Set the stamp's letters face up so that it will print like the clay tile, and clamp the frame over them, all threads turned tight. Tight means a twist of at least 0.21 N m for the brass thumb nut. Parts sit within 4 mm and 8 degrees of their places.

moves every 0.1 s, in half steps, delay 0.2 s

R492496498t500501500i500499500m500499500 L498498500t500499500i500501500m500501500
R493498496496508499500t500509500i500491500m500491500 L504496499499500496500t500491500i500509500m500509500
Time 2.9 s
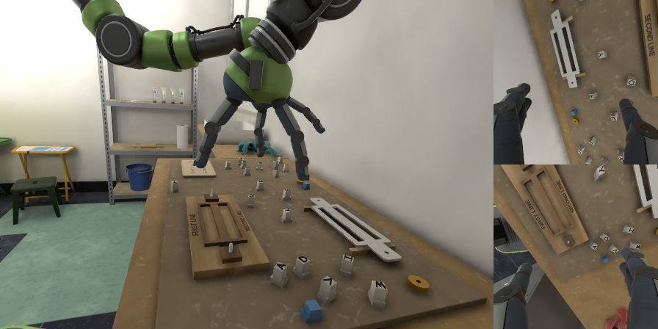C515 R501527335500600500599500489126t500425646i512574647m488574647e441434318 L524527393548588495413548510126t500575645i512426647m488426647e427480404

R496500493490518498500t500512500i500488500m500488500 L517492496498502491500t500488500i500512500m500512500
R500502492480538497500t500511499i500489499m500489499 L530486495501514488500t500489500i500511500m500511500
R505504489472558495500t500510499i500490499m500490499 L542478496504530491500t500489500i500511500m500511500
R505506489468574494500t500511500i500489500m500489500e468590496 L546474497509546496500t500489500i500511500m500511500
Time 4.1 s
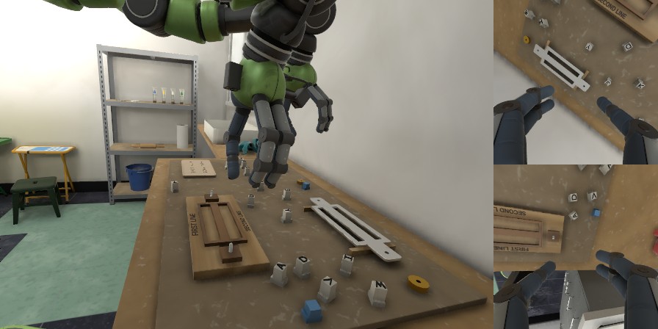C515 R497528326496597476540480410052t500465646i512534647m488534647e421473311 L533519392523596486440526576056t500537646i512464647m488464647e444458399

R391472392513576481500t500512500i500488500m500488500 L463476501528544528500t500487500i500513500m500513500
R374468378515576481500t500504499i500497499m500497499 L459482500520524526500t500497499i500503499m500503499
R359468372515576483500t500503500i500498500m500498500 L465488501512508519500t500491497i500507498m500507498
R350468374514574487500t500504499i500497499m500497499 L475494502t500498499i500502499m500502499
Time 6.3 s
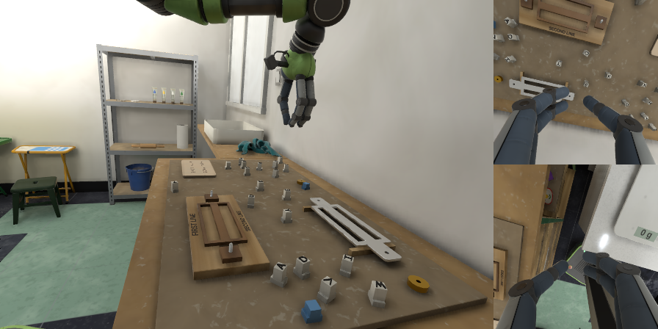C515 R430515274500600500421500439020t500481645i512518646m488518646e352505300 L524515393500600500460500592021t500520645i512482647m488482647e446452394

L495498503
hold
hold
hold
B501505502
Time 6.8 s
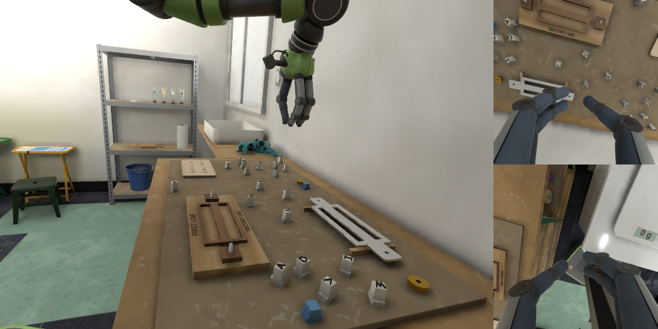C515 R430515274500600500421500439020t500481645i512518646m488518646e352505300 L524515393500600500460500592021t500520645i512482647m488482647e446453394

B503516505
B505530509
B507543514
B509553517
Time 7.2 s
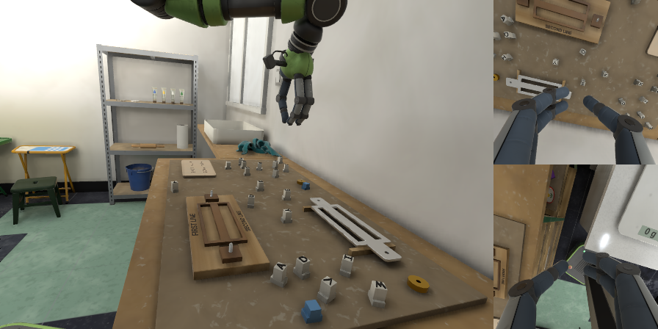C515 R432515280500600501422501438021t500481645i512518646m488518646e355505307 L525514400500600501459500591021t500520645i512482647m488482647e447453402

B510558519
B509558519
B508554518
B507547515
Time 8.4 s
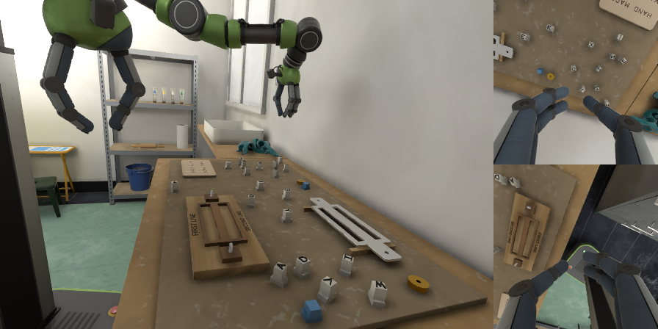C515 R449515331500600501428500431021t500481645i512518646m488518646e370505349 L530514458500600501450499587021t500520645i512482647m488482647e453453452

hold
hold
hold
hold
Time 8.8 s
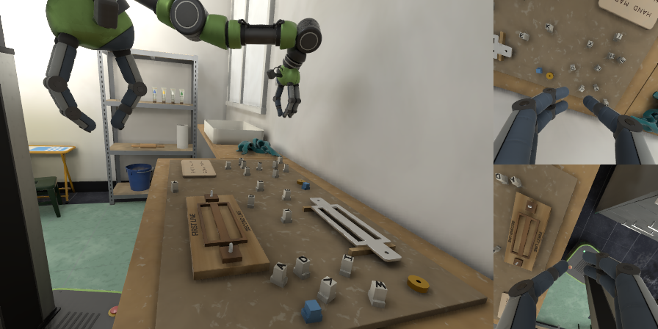C515 R450515332500600500428500431021t500481645i512518646m488518646e370505349 L530515461500600500450500587021t500520645i512482647m488482647e453452453

hold
hold
hold
hold
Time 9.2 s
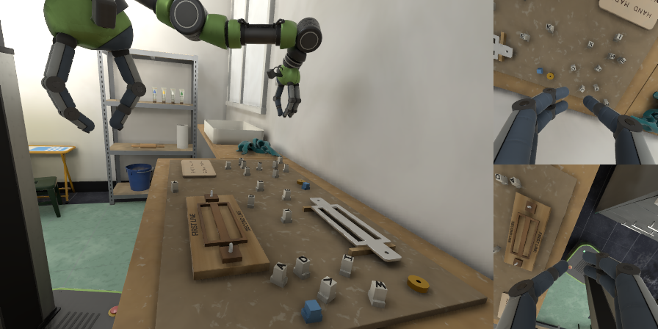C515 R449515332500600500428500431021t500481645i512518646m488518646e370505349 L530515460500600500450500587021t500520645i512482647m488482647e453453452

R498506501e502506499 L496504501e504500501
R498518500e502520499 L496516501e502512500
R498534500e502536499 L496534501e502530500
R498548500e502548499 L496550501e504540499
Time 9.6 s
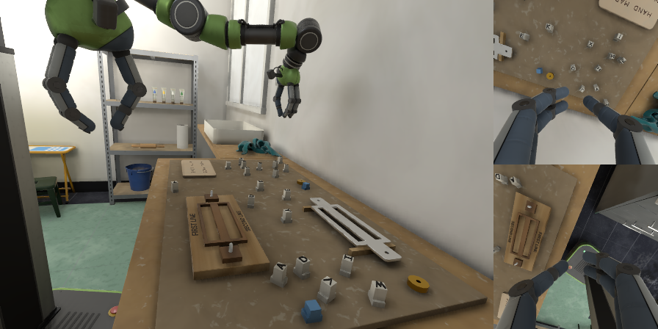C515 R449516332500600500428500431021t500481645i512518646m488518646e370506349 L530516460500600500450500587021t500520645i512482647m488482647e453453452

R498562501e498554501 L498562501e504544499
R498564501e498556501 L498562500e504546499
R498562501e498556501 L496562501e504548499
R498554501e502554499 L496552501e502548499
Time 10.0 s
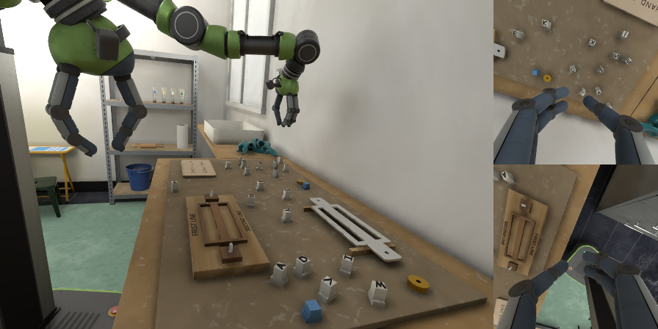C515 R449525332500600500428500431021t500481645i512518646m488518646e369514350 L530525460500600500450500587021t500520645i512482647m488482647e453461452

R498552500e502554499 L496550501e502548500
R498550500e504554499 L496548501e502548500
R498554500e502554499 L496552501e504546499
R498552501e502554499 L496552501e504546499
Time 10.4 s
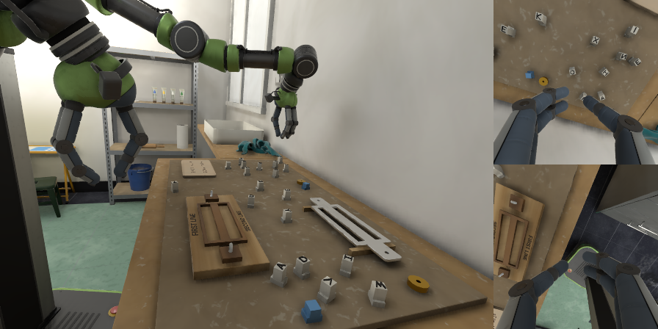C515 R449535332500600500428500431021t500481645i512518646m488518646e369523350 L530535460500600500450500587021t500520645i512482647m488482647e453470452

R498552501e502554499 L496552501e504546499
R498550501e502554499 L496550499e502548499
R498552501e502554499 L496550499e502548499
R498548500e507554498 L496546501e502548500
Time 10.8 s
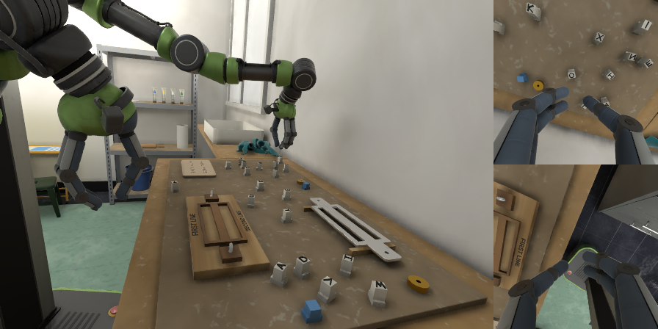C515 R449544332500600500428500431021t500481645i512518646m488518646e369532350 L530544460500600500450500587021t500520645i512482647m488482647e453479452

R498536500e512552495 L498536501e502548500
R498520500
hold
hold
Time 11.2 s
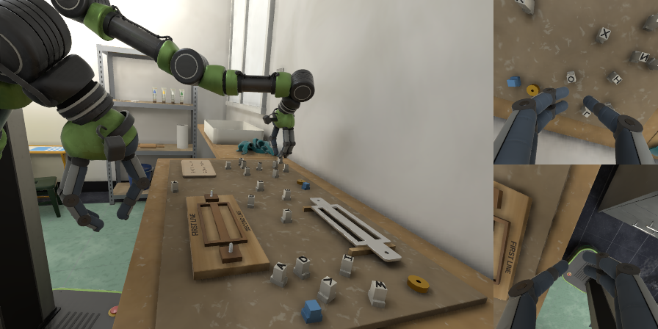C515 R449550332500600500428500431021t500481645i512518646m488518646e370540349 L530550460500600500450500587021t500520645i512482647m488482647e453488452

hold
L507500498500506494500
L517500488499516489500
L510500461500536494500
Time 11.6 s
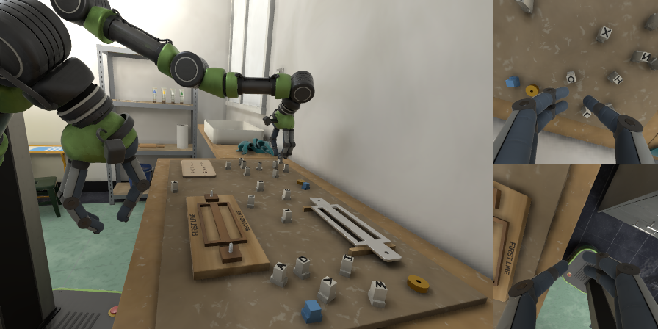C515 R449550332500600500428500431021t500481645i512518646m488518646e370541349 L531550460501600500451500587021t500520645i512482647m488482647e453488452

L493500428500556500500
L483500395499580504500
L481502369499598506500
L485502356499610504500
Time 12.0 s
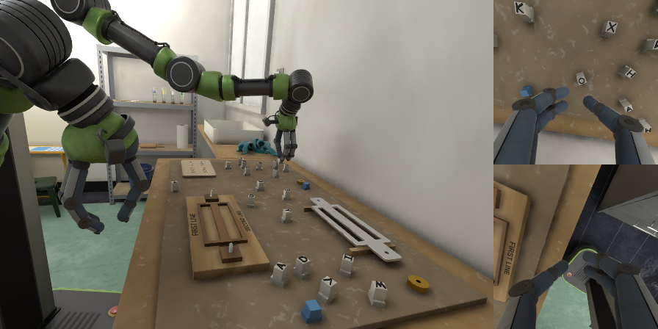C515 R449551332500600500428500431021t500481645i512518646m488518646e370541349 L532551450502600499477502597021t500520645i512482647m488482647e449495447

L490502351498616501500
L494500352498616501500
L496500359496612501500
L498500378498598501500
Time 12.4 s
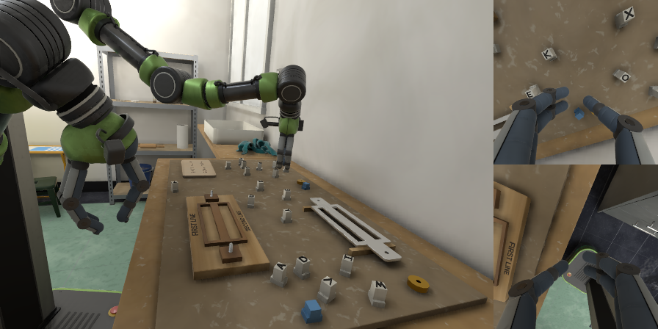C515 R449551332500600500428500431021t500481645i512518646m488518646e370541349 L530551425499600497540503592021t500520645i512482647m488482647e441502437

L499502405498578501500
L498510442498548500500
L499520473498524500500
L498522491
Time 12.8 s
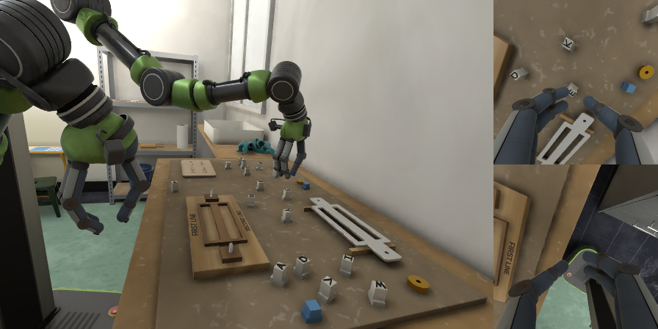C515 R449551332500600500428500431021t500481645i512518646m488518646e370541349 L530552408496600498578504562021t500520645i512482647m488482647e439502431

L498518500
L498512501
hold
L498504501
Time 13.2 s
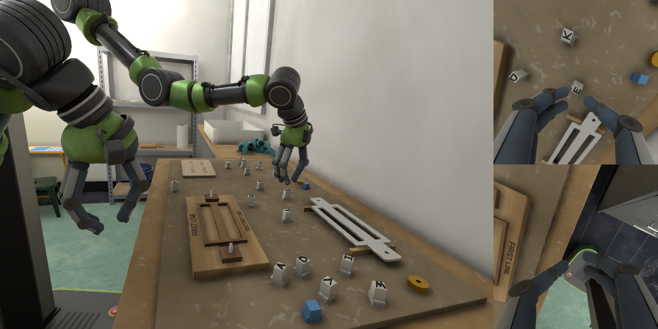C515 R449551332500600500428500431021t500481645i512518646m488518646e370541349 L530555406496600498580505559021t500520645i512482647m488482647e438503431

hold
hold
hold
hold
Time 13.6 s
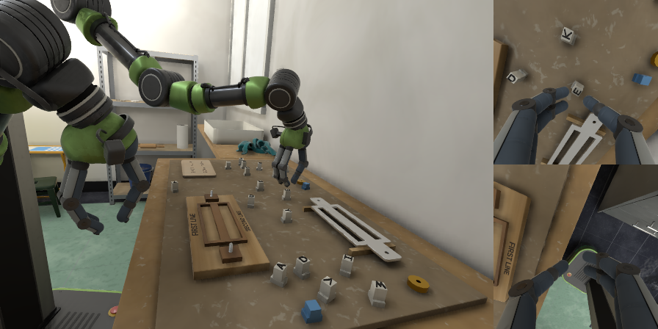C515 R449551332500600500428500431021t500481645i512518646m488518646e370541349 L530556406496600497580505560021t500520645i512482647m488482647e438503431

hold
hold
L500498502
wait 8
L500500500
L500504498498502500500
L500512498
L500520498
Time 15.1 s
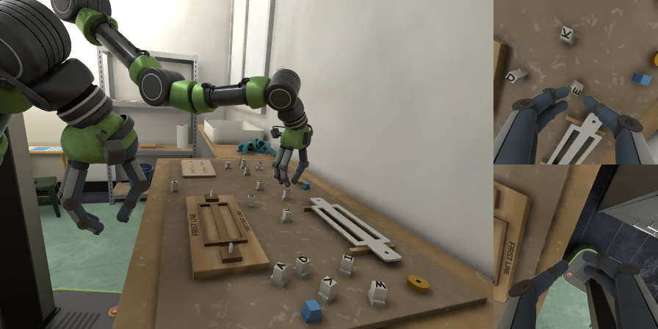C515 R449551332500600500428500431021t500481645i512518646m488518646e370541349 L531556406496600497580505559021t500520645i512482647m488482647e439502431

L500528500
L500532500
L498530501
L498522501
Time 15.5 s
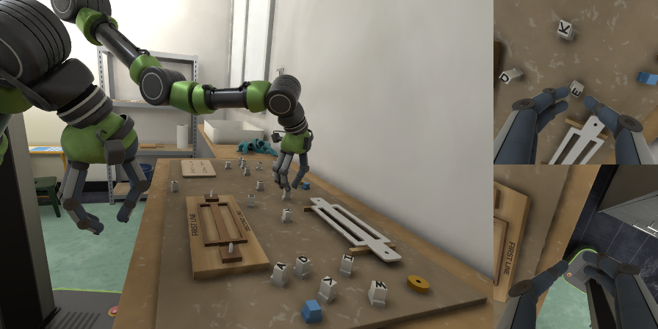C515 R449551332500600500428500431021t500481645i512518646m488518646e370541349 L531561406496600497581505559021t500520645i512482647m488482647e439502431

L498514501
hold
hold
Lt500496500i500505500m500505500
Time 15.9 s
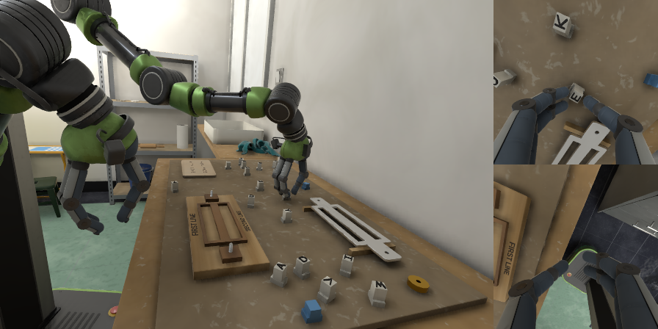C515 R449551332500600500428500431021t500481645i512518646m488518646e370541349 L531564406496600497581505559021t500520645i512482647m488482647e439502431

Lt500495500i500506500m500506500
Lt500495500
Lt500495500i500505500m500505500
Lt500498499i500503499m500503499
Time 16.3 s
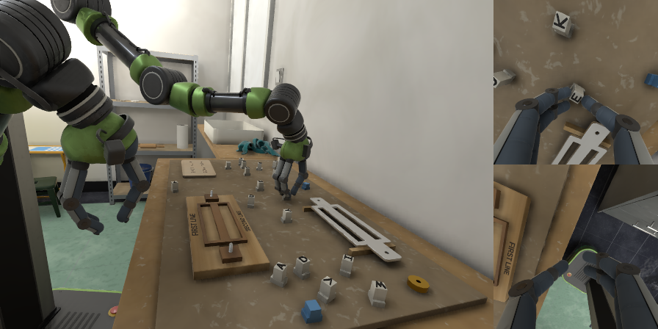C515 R449551332500600500428500431021t500481645i512518646m488518646e370541349 L531564406496600497581505559012t500515645i512486647m488487647e439502431

Lt500496498i500504498m500503498
Lt500497498
Lt500496499i500505499m500502500
Li500506498m500502500
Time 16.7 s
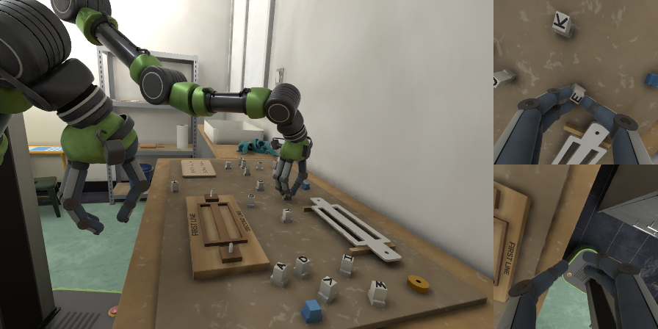C515 R449551332500600500428500431021t500481645i512518646m488518646e370541349 L531564406496600497581505559008t500514645i512487647m488491645e439502431

hold
hold
L496482501
L494462499500496500500
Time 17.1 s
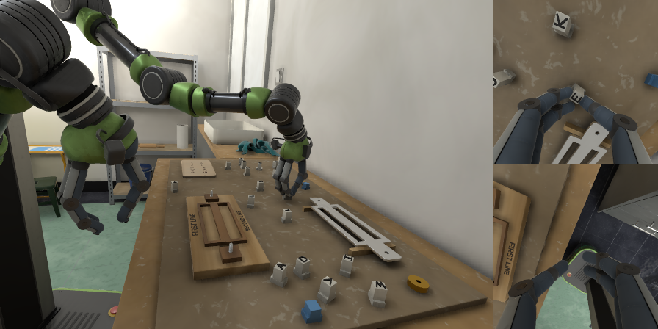C515 R449551332500600500428500431021t500481645i512518646m488518646e370541349 L531564406496600497581505559006t500513645i512487647m488492645e439502431

L488432491500480500500
L477412478500460500500
L462418455500428500500
L448442437500398502500
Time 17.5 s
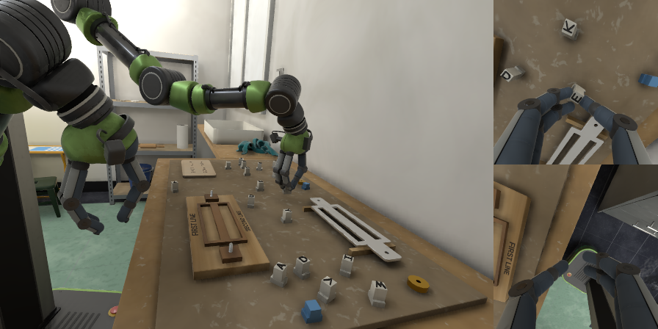C515 R449551332500600500428500431021t500481645i512518646m488518646e370541349 L530555404497600496575505566006t500513645i512487647m488492645e439501429

L441468423496378499500
L445484414491372494500
L468494399477376484500
L491496386464382472500
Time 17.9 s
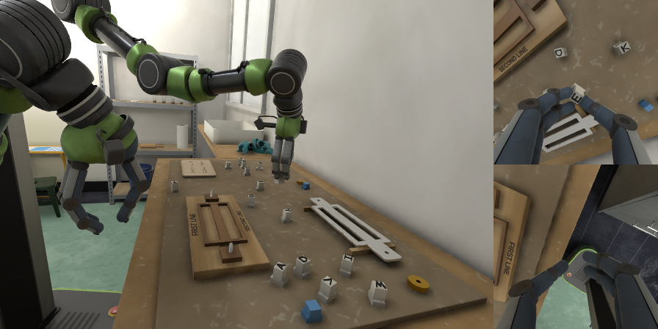C515 R449551332500600500428500431021t500481645i512518646m488518646e370541349 L522548392501600492522507597006t500513645i512487647m488492645e441492421

L500498385453382472500
L497498388448380479500
L484498401450376494500
L469498412453376507500
